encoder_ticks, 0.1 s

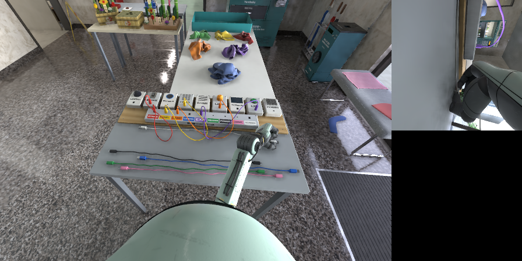R joints 21 12 105 -27 -58 -38, 624 -330 6, 4 -82 -57, 100 1 5, 2, tips 22 40 128, 25 69 129, 8 53 87, -14 49 77. Torso joints 503. Base. Camera 106 8 678, 63 7 -77, 11 -99 0
2281,2179,3248,1737,1392,1620,2,22,40,128,25,69,129,8,53,87,-14,49,77,503,0,0,2048

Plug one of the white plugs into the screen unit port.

2281,2179,3248,1737,1393,1620,0,23,43,127,25,66,129,8,53,83,-14,49,74,503,0,0,2048
